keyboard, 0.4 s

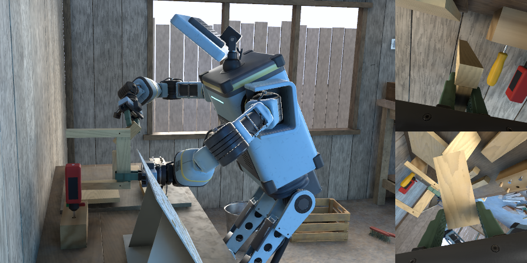R -249 391 1901, 21 57 -80, 50 64 58, 49. L -245 471 1505, -99 -1 -14, 14 0 -99, 15. Base. Camera 1405, 0 21 98, 100 -2 0

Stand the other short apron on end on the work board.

R> a39 f26 w48 k1 e13 l23 x11 L> x15
